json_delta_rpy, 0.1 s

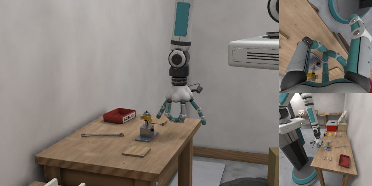R 409 125 57, 0 0 -100, -26 97 0, 9, tips 0 -12 132, 90 -29 144, 7 10 132, -8 10 132, -99 -32 140. Base. Camera -380 1311 498, 62 -75 -22, -77 -64 -2

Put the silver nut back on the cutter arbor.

{"arm": {"position": {"x": 4.3, "y": 3.8, "z": 22.0}, "rotation": {"roll": -0.1, "pitch": 0.2, "yaw": 8.4}, "grip": 0.00, "index": {"index_x": -0.5, "index_y": -0.4, "index_z": 0.9}, "little": {"little_x": 1.0, "little_y": 0.5, "little_z": 0.5}}}
